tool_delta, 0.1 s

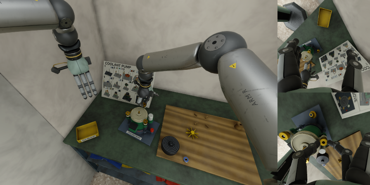R 34 587 491, -1 100 0, 71 1 70, 18, tips 0 -19 145, 23 103 129, 0 17 147, -23 102 129. L -255 395 444, 0 100 -1, -51 1 86, 126, tips 0 76 145, 23 -74 147, 0 -74 147, -23 -74 147. Base. Head -1 45. Camera 1620, 0 71 70, 100 0 0

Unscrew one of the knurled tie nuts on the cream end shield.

R499499503500500499512t500494500i500499500m500505500r500499500 L500500500 B500500500
